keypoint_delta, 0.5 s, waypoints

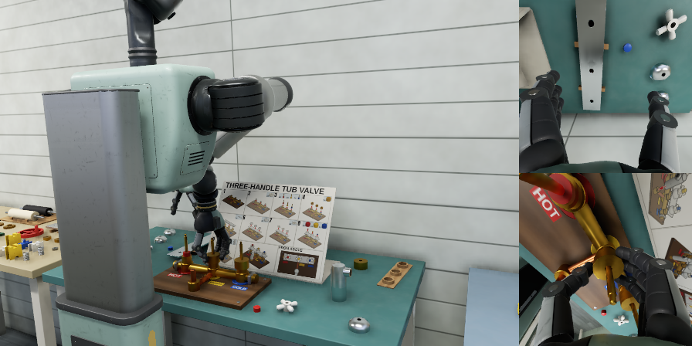R -162 463 1250, 4 100 2, 78 -5 63, 38, tips 0 -25 145, 23 23 146, 0 31 147, -23 19 145. L -286 410 1570, 0 100 1, -85 0 53, 126, tips 0 76 145, 23 -73 146, 0 -74 147, -23 -75 147. Base. Camera 545, -1 17 99, 100 4 0

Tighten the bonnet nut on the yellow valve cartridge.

R498500509507500543496501435t500515495i500496499m500486497r500499500 L500500500501500500501500500t500499501i500500500m500500501r500500500 B500500500
